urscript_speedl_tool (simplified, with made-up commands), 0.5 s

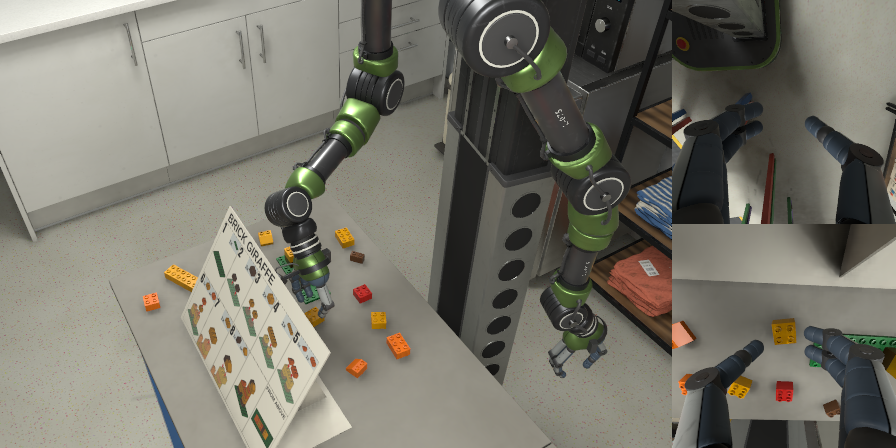R -66 1127 972, 0 100 0, -60 0 80, 44, tips 0 -31 145, 12 30 146, -12 30 146. L 516 1301 928, 2 100 0, 98 -2 20, 46, tips 0 32 145, 12 -31 147, -12 -31 147. Base. Camera 1985, -1 68 73, 100 2 0

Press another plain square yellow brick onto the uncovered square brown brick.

right: speedl(in_tool([-0.002, 0.001, 0.061, 0.00, 0.00, -0.02]), a=5)
right: rq_move(189)
right: set_thumb([0.000, 0.006, 0.003])
right: set_index([0.000, -0.008, 0.002])
right: set_middle([0.000, -0.008, 0.001])
left: speedl(in_tool([0.000, 0.000, 0.000, 0.00, 0.00, 0.00]), a=5)
left: rq_move(162)
left: set_thumb([0.000, 0.000, 0.000])
left: set_index([0.000, 0.000, 0.000])
left: set_middle([0.000, 0.000, 0.000])
set_base([0.000, 0.000, 0.000])
